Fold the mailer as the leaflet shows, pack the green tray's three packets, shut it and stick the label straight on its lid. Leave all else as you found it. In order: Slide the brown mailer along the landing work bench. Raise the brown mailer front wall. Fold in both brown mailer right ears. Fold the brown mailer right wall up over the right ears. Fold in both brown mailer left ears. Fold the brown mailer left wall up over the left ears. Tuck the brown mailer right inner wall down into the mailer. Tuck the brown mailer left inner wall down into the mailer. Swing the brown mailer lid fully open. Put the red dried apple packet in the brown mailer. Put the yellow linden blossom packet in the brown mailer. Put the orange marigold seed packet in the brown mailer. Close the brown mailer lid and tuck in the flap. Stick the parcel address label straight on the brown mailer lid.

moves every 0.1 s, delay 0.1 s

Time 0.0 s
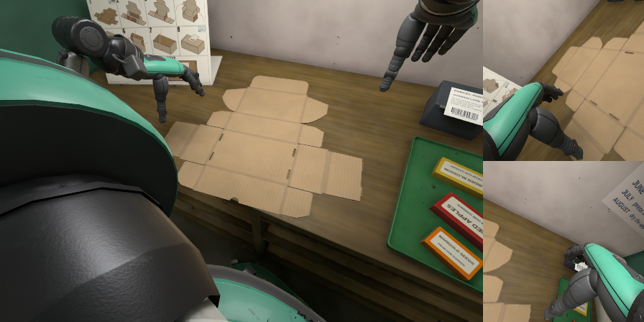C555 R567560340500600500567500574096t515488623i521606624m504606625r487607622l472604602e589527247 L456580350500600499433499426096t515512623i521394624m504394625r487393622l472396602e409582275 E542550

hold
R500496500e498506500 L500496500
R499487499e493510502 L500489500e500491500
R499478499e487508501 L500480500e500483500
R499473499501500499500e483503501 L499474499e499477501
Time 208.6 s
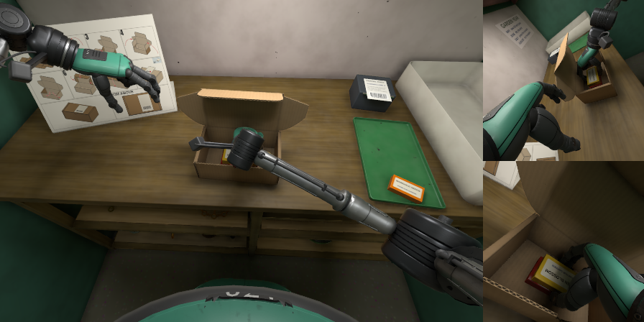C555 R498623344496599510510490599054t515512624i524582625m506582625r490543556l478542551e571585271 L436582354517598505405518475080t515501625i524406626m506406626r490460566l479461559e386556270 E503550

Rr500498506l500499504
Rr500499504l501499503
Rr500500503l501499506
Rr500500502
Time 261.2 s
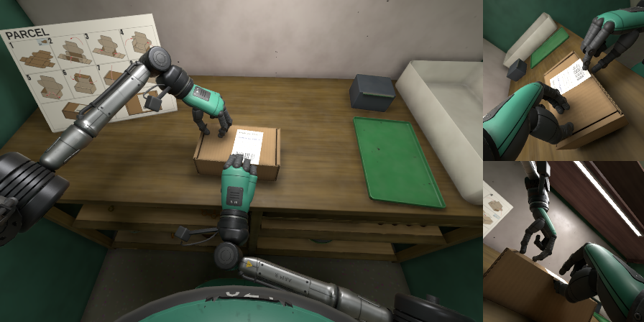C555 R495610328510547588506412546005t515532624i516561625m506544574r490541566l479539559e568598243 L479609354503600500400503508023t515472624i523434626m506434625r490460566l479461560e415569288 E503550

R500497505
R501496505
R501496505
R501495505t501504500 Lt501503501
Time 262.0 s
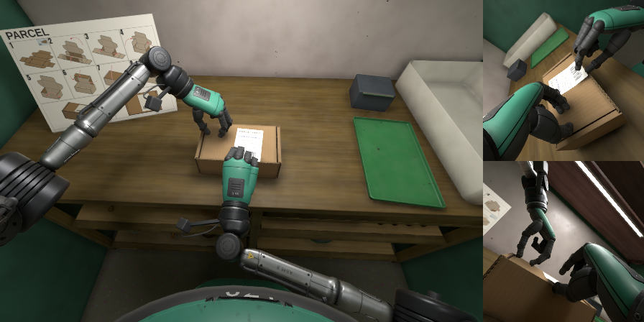C555 R496607331510547588506412547005t515532625i516561625m506544574r490541566l479539559e568598244 L480609354503600500400503508023t515472624i523434626m506434625r490460566l479461560e415569288 E503550

R507495505t500499500 Lt501505501
R505497503
hold
hold
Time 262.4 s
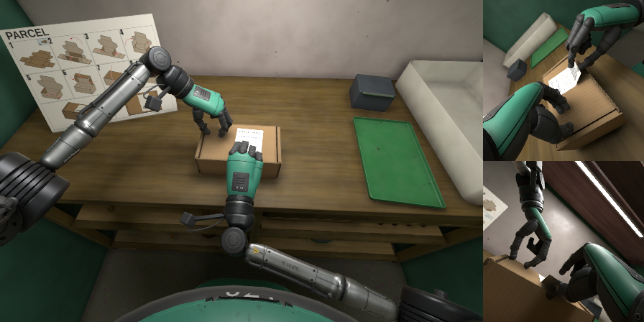C555 R499604333510547588506412546004t516533624i516561625m506544574r490541566l479539559e570597245 L480609354503600500400503508023t515472624i523434626m506434625r490460566l479461560e415569288 E503550

Lt502505501
hold
hold
Lt502506502
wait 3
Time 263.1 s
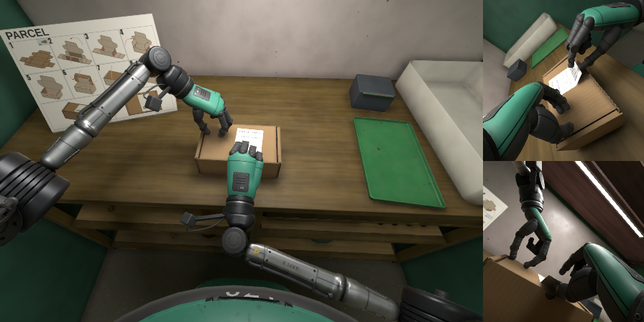C555 R499604333510547588506412546005t515533624i516561625m506544574r490541566l479539559e570597245 L480608354503600500400503508023t515472625i523434626m506434625r490460566l479461560e415569288 E503550

Lt502506501
hold
R500501501499500500500
R501502503498499500500 Lt502507501
R503502504498499500500
R504502505498500500500
R505502504497502501500 Lt502507501
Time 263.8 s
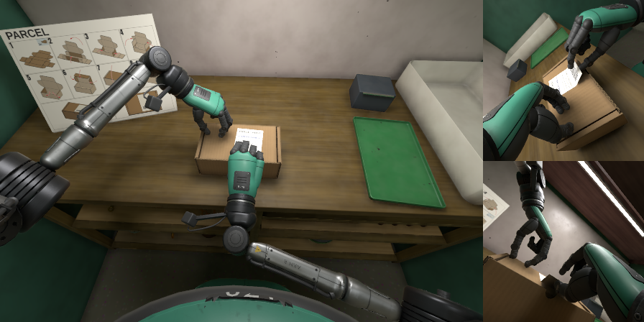C555 R499605334509548587505412548005t515533624i516561625m506544574r490541566l479539559e571597245 L480608354503600500400503508024t515472625i523434626m506434625r490460566l479461560e415569288 E503550

R505501503496502501500
R505500502495502500500
R505500501496501500500 Lt502507501
R504500501
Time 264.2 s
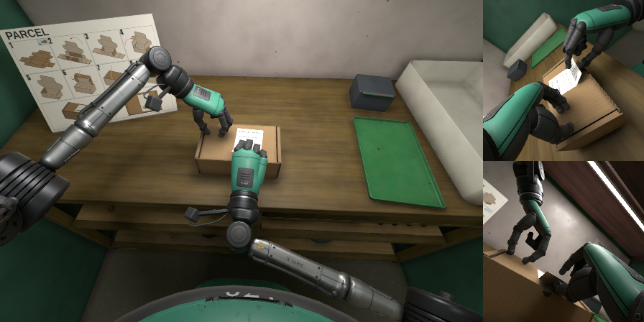C555 R501606334510552585507415552005t515533624i516561625m506544574r490541566l479539559e572597244 L480609354503600500400503508024t515472624i523434626m506434625r490460566l479461560e415569288 E503550

hold
hold
hold
R500501500t499504500i500495500
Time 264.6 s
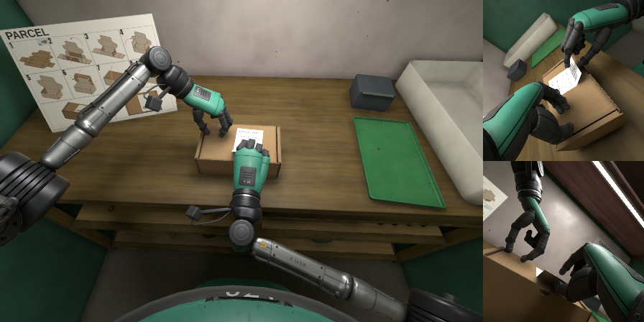C555 R502606335511554583507416554005t515533624i516561625m506544574r490541566l479539559e572597244 L480609354503600500400503508024t515473624i523434626m506434625r490460566l479461560e415569288 E503550

R500502500
R500503499t500504500i501495500
R499503499t500504500i501495500
Rt500504500i500495500
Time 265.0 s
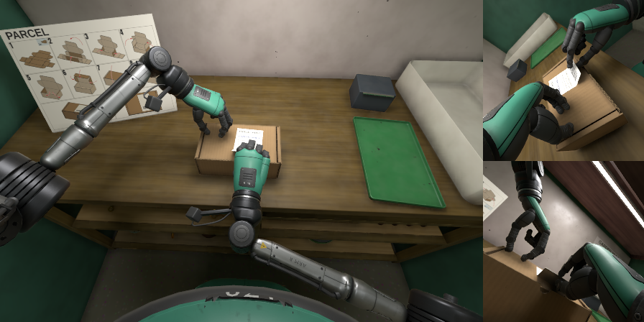C555 R502606334511554583507416554000t515537624i516556626m506544574r490541566l479539559e572597243 L480609354503600500400503508024t515473624i523434626m506434625r490460566l479461560e415569288 E503550

R499502500t500504500i500495500
Rt500504500
Rt500504499i501493498
R500499502t502515494i503484493m500500498r500500498l500500498
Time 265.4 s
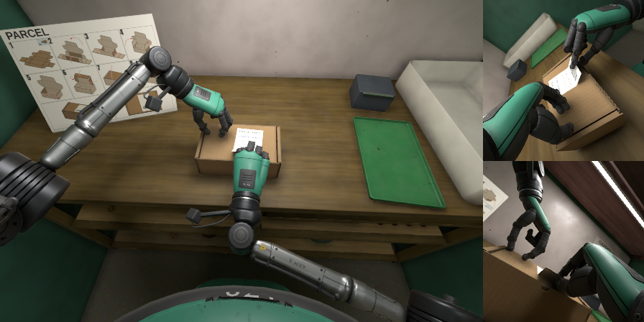C555 R502607334511554583507416554000t515539625i516552626m506544574r490541566l479539559e572597243 L480609354503600500400503508024t515473624i523434626m506434625r490460566l479461560e415569288 E503550

R499496503t503525488i505475487m500500497r500500497e501498505
R499492505t504528486i506473485m500500497l501500497
R499489506m500500497r500500497
R499490505t503526488m500500497r500500497l501501497
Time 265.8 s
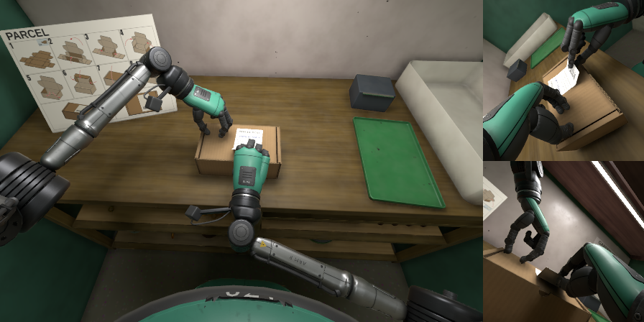C555 R502605335511554583507416554000t515541624i517550625m506544571r490540563l479539557e572597245 L480609354503600500400503508024t515473624i523434626m506434625r490460566l479461560e415569288 E503550

R499491505m500500497
Rm500500497r500500497l500500498
Rt504525488m500500497l500500498
Rm500500497r500500497l500500498
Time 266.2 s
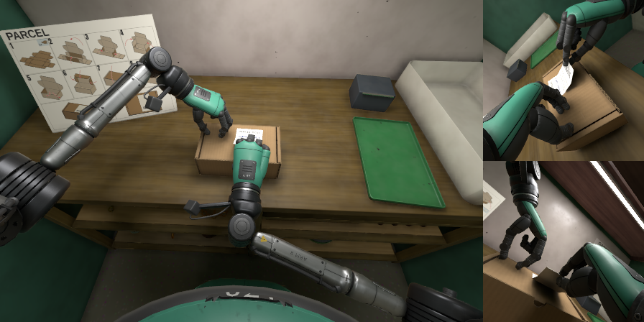C555 R502601336511554583508416554000t515542624i517551625m506544567r491540560l479540554e572597246 L480609354503600500400503508024t515473624i523434626m506434625r490460566l479461560e415569288 E503550

hold
R499500502m500500497r499501498l500501499
R500498504 Lt502506502
R500494506
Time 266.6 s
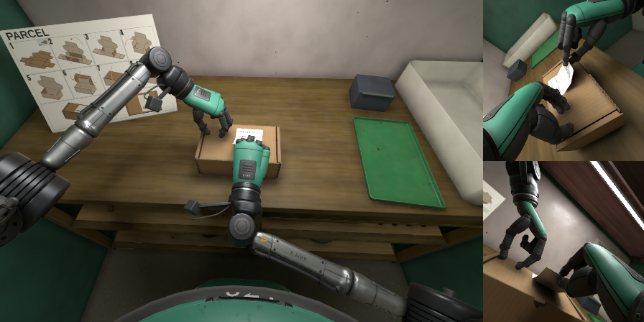C555 R502601336511554583508416554000t515542624i517551625m507544564r490541557l479540552e572597246 L480609354503600500400503508024t515473624i523434626m506434625r490460566l479461560e415569288 E503550

R500491508501500500500m500501499r500501499l500501499
R500488510502500500500
R500487510503499499500
R500485509504498499500r500501499 Lt502507501
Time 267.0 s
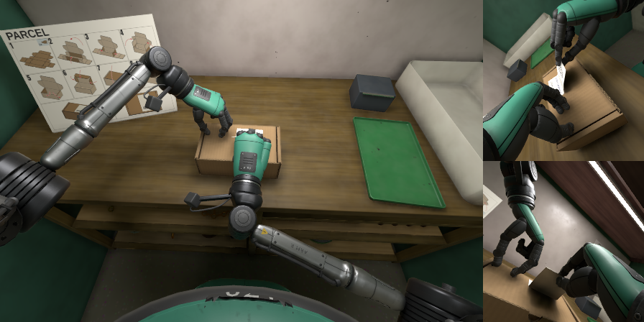C555 R503597339511553584508415552000t515541624i517550625m507545562r490542557l478542551e572596247 L480609354503600500400503508024t515473625i523434626m506434625r490460566l479461560e415569287 E503550

R500483508505498499500
R501481507506499500500
R500482504506498499500
R500482502506498499500
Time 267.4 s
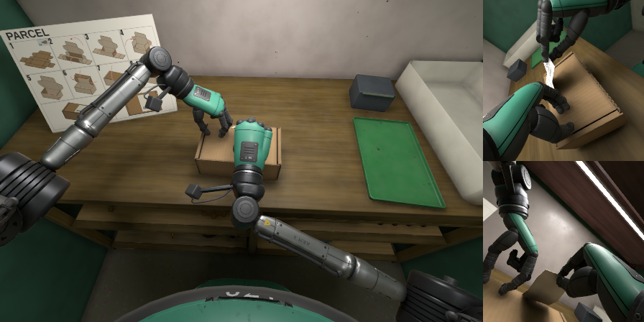C555 R503590343509547588506412546000t515542623i517550625m507545562r490542556l478542551e573595250 L480609354503600500400503508024t516472625i523434626m506434625r490460566l479461560e415569288 E503550

R500483500505498499500 Lt500507501
R499486498504498500500
R499492499
hold
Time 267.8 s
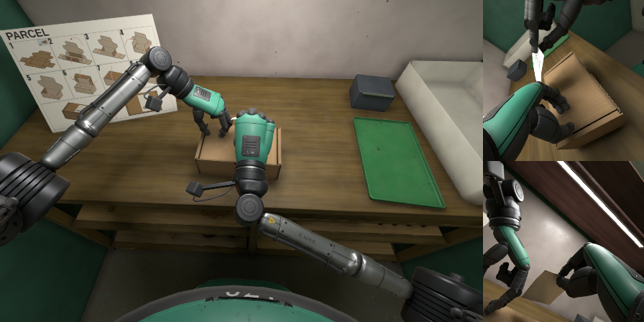C555 R503584342507541591504409541000t514542623i517550625m507545562r490542556l478542551e575594251 L480609354503600500400503508024t516472625i523434626m506434625r490460566l479461560e415569288 E503550

Lt500507501
hold
L498506500499499500500t499507501
L497499501499498500500
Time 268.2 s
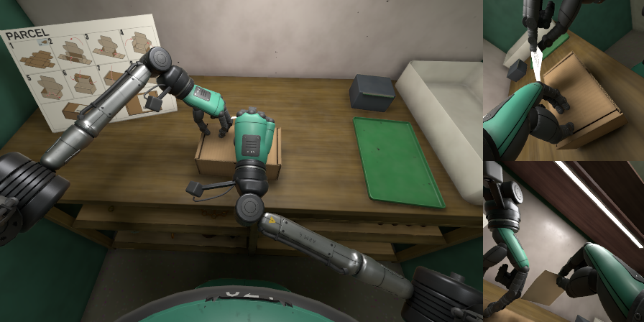C555 R502583342507540591504409540000t514542623i517550625m507545562r490542556l478542551e575594251 L480609354503600500400503508024t516472624i523434626m506434625r490460566l479461560e415569288 E503550

L496490503500497499500
R500500500 L494479509500497499500
L493471513t500497499
L493473514t500494499
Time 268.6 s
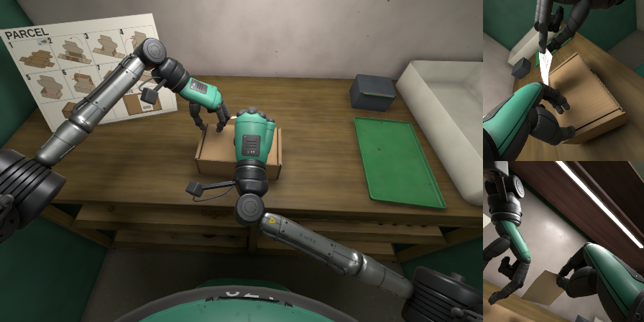C555 R503583342507541591503409540000t514542623i517550625m507545562r490542556l478542551e575594250 L478603356503600500400503504030t515479625i523434626m506434625r490460566l479461560e414568288 E503550

L494480511
L496489507
hold
L500500500
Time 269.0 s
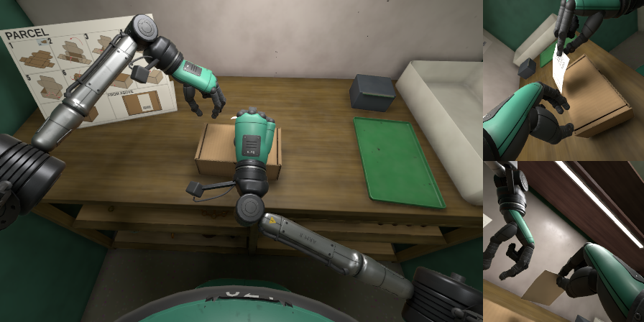C555 R503583342507541591504409540000t514542623i517550625m507545562r490542556l478542551e575594250 L476596360503600500400503504025t515473624i523434626m506434625r490460566l479461560e415564291 E503550

hold
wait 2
R500505500501502502500
R500511499503503505500
R500517497506504507500e492503499
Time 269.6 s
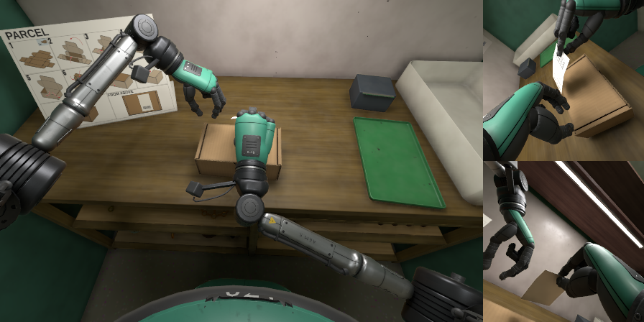C555 R503583342507541591504409540000t514542623i517550625m507545562r490542556l478542551e575595250 L476596360503600500400503504024t515473624i523434626m506434625r490460566l479461560e415564291 E503550

R500520496507505508500t505525488i505474486e489503499
R500518497506505508500e488504499
R499514498505504506500
R500508498503502503500
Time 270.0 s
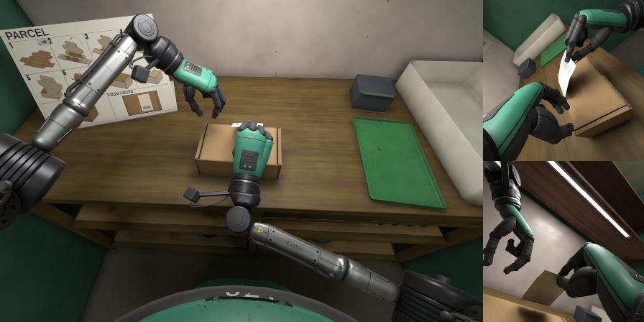C555 R503591341509533594517407532000t515542623i517550625m507545562r490542556l478542551e571596250 L476596360503600500400503504024t515473624i523434626m506434625r490460566l479461560e415564291 E503550

R500503499
hold
hold
hold
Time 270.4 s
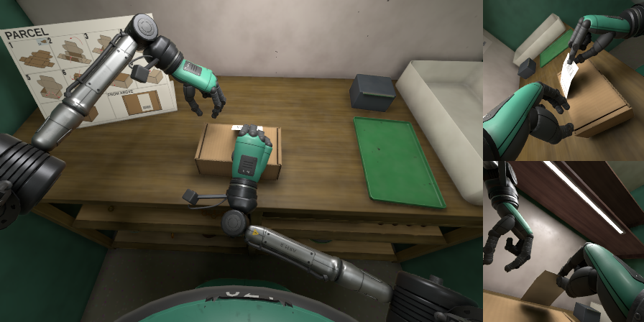C555 R503593340510531595520406529000t515542623i517550625m507545562r490542556l478542551e569596249 L476596360503600500400503504024t515473624i523434626m506434625r490460566l479461560e415564291 E503550

hold
hold
R500499499
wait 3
R501503501500501502500
R501507501500501503500t506525488
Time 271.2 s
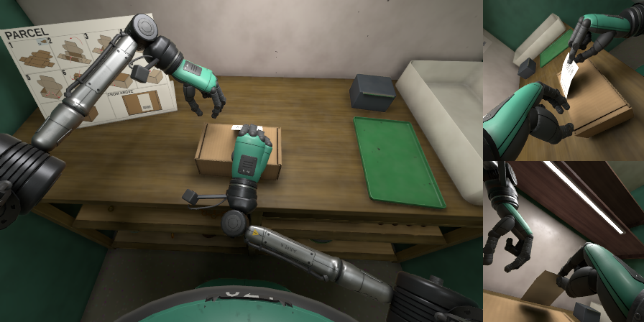C555 R503592340510531595520406529000t515542623i517550625m507545562r490542556l478542551e569596249 L476596360503600500400503504024t515473624i523434626m506434625r490460566l479461560e415564291 E503550

R500511498500501503500
R499513494
R499514491
R499514491
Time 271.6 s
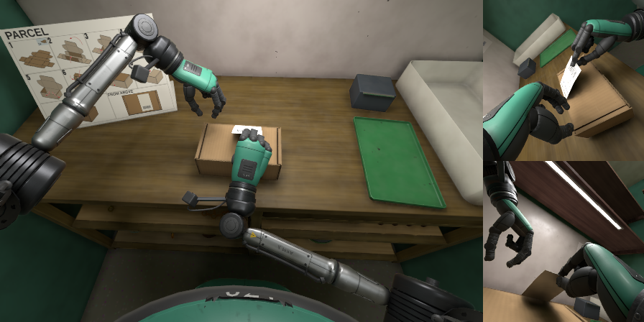C555 R503597339510531594523407528000t515542623i517550625m507545562r490542556l478542551e568597248 L476596360503600500400503504024t515473624i523434626m506434625r490460566l479461560e415564291 E503550

R500514492
R500514493
R500512495
R499510497
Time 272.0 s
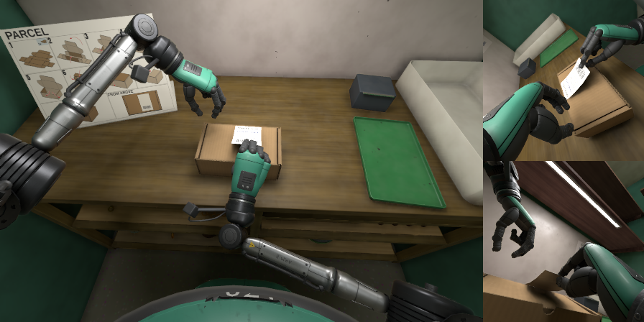C555 R503602336510531594523407528000t515542623i517550625m507545562r490542556l478542551e567598246 L476596360503600500400503504024t515473624i523434626m506434625r490460566l479461560e415564291 E503550

R499505498
hold
R500500500
hold
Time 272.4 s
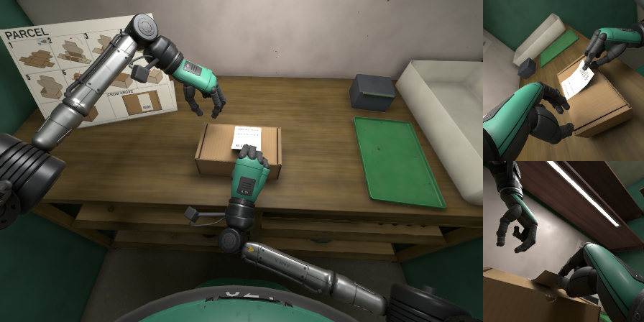C555 R502605335510531594523407528000t515542623i517550625m507545562r490542556l478542551e567598246 L476596360503600500400503504024t515473624i523434626m506434625r490460566l479461560e415564291 E503550

L502500500
L512503499
L525506497
L539510495500501500500
